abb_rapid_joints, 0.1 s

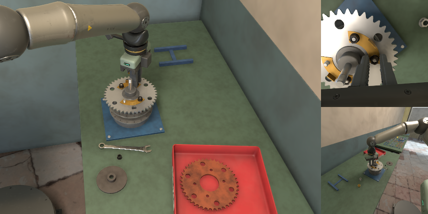R joints 34 54 64 91 -51 68 -103, 600 55 123, 0 0 -100, 58 81 0, 17. Torso joints 536. Camera 487 -669 777, 18 66 -73, 97 -22 4
MoveAbsJ [33.9,54.0,64.1,91.2,-51.4,68.5,-103.4], vmax, fine, tool0;
g_MoveTo 17.0;
Set_torso [535.8];

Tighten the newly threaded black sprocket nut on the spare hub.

MoveAbsJ [34.0,53.9,64.1,91.2,-51.3,68.6,-103.5], vmax, fine, tool0;
g_MoveTo 0.0;
